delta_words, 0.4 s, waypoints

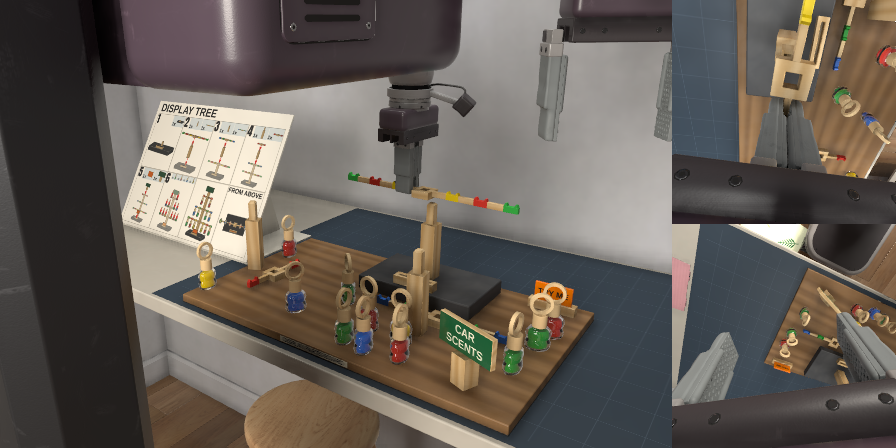R 245 91 532, 0 100 0, -100 0 7, 94. L 110 244 905, 0 100 1, -66 0 -75, 5. Base. Camera 432, 0 32 95, 100 1 0

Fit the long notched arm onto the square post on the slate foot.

R right 0 L right 9 up 1 near 7 ccw 3 close 5 B500500500
